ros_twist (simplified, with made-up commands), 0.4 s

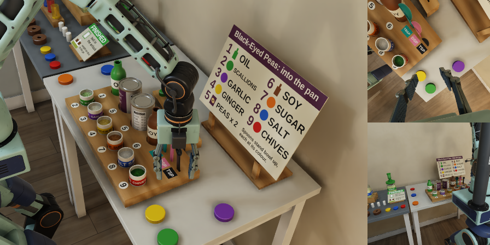R 418 -297 133, 1 0 -100, 90 -43 0, 68. Base. Camera 21 -940 951, 41 64 -65, 86 -50 5

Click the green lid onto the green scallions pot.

twist: {linear: {x: -0.115, y: -0.159, z: -0.119}, angular: {x: -0.01, y: 0.01, z: -0.87}}
gripper: {position: 0.068}
cmd_vel: {linear: {x: 0.000, y: 0.000}, angular: {z: 0.000}}
